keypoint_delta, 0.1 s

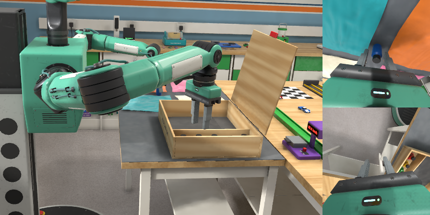R 138 423 1102, 1 100 1, -56 0 83, 42. L 18 592 2019, 21 98 5, -25 1 97, 47. Base. Camera 628, 2 33 94, 100 -5 0

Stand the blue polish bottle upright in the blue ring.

R500500500500500500500500500 L500500500501500496499500504 B500500500
